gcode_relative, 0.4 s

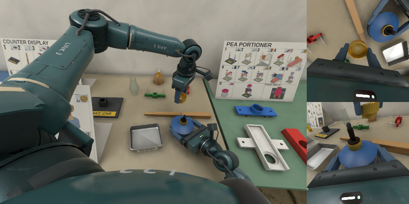R 437 113 34, 40 88 -24, 91 -41 0, 96. L 519 166 116, -1 0 -100, -100 8 1, 54. Base. Head 32 46. Camera 97 43 513, 59 37 -72, 53 -84 0

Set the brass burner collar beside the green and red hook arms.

T1 G91 G1 X0.0 Y0.0 Z0.0 A0.0 B0.0 C0.0 S84.0
T2 G91 G1 X52.5 Y38.0 Z-59.0 A0.0 B0.0 C0.0 S43.2
